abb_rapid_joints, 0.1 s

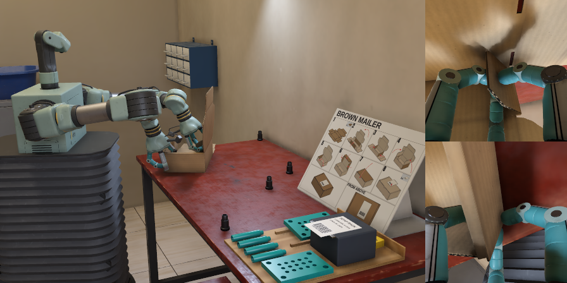R joints 102 16 -106 120 -125 79 42, 424 19 16, 23 18 -96, -70 -66 -29, 14, tips 0 -15 129, 13 8 130, -13 8 129. L joints 79 43 -76 112 -155 109 140, 557 212 29, 42 3 -91, -31 94 -11, 0, tips 0 12 130, 3 -3 132, -7 -3 132. Torso joints 182. Base. Camera 627 -1773 604, -1 96 -26, 100 0 -3
T_ROB_R: MoveAbsJ [101.7,16.1,-106.2,120.1,-125.4,78.8,42.2], vmax, fine, tool0;
T_ROB_R: g_MoveTo 14.3;
T_ROB_R: Set_thumb [0.0,-15.1,129.5];
T_ROB_R: Set_index [12.6,8.2,129.5];
T_ROB_R: Set_middle [-12.9,8.0,128.9];
T_ROB_L: MoveAbsJ [78.6,43.4,-76.5,112.1,-154.7,109.4,140.1], vmax, fine, tool0;
T_ROB_L: g_MoveTo 0.0;
T_ROB_L: Set_thumb [0.0,11.7,129.5];
T_ROB_L: Set_index [2.9,-3.4,132.5];
T_ROB_L: Set_middle [-6.8,-3.3,132.4];
Set_torso [181.7];
Set_base [0.0,0.0,0.0];

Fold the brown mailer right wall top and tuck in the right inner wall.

T_ROB_R: MoveAbsJ [100.5,19.3,-104.7,122.5,-127.2,76.1,43.0], vmax, fine, tool0;
T_ROB_R: g_MoveTo 0.0;
T_ROB_R: Set_thumb [0.0,-7.1,126.5];
T_ROB_R: Set_index [0.6,0.2,122.5];
T_ROB_R: Set_middle [-3.9,3.0,124.9];
T_ROB_L: MoveAbsJ [77.6,42.8,-76.8,110.9,-153.9,109.2,140.0], vmax, fine, tool0;
T_ROB_L: g_MoveTo 13.4;
T_ROB_L: Set_thumb [0.0,-4.3,119.5];
T_ROB_L: Set_index [-17.9,10.0,108.1];
T_ROB_L: Set_middle [17.4,10.1,107.6];
Set_base [0.0,-0.1,0.0];
